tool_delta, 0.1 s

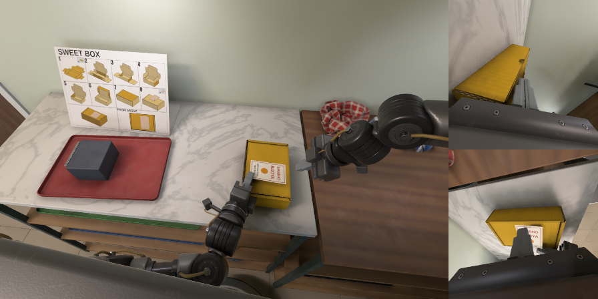R 227 548 349, -33 90 28, -10 26 -96, 0. L 80 591 341, 39 16 91, 6 -99 15, 0. Base. Head 11 53. Camera 670, 0 80 60, 100 0 0

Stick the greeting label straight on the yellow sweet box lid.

R475506539498501514501 L499500500 B500500500
